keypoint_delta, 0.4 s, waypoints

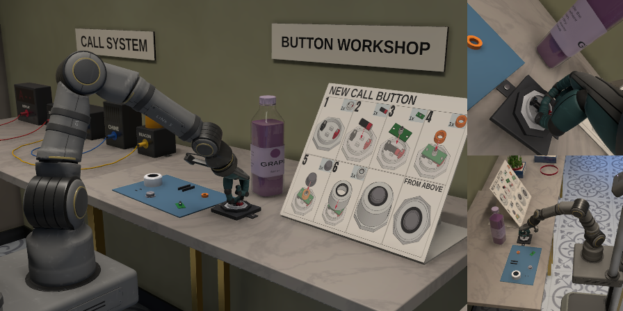R 2 492 1339, 0 100 0, 72 0 70, 0, tips 14 34 89, 16 42 90, 6 38 53. Base. Camera 513, 0 26 96, 100 1 0

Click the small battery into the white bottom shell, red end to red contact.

R499483501499501499499501498t501503500i500500500m500500504 B500500500
